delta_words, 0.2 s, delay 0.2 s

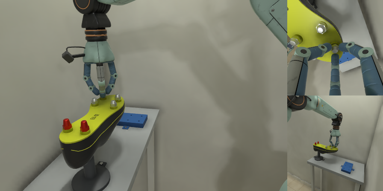R -131 182 547, 0 100 0, -24 0 97, 18, tips 0 -17 147, 15 9 147, -14 9 146. Base. Camera 368, -1 34 94, 100 3 0

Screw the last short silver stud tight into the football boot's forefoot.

R right 0 ccw 55 open 1t500500500i500500500m500500500
